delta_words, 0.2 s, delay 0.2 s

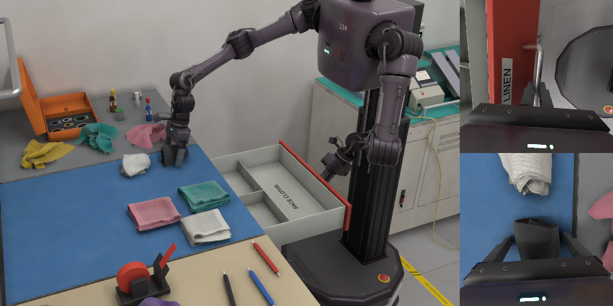R -216 947 1612, -23 97 -12, -45 0 90, 108. L 335 1062 1598, -56 83 -5, 77 54 33, 12. Base. Camera 1744, 0 50 86, 100 1 0

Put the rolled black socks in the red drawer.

R right 2 up 2 L right 8 away 2 tipright 1 close 12 B500500500
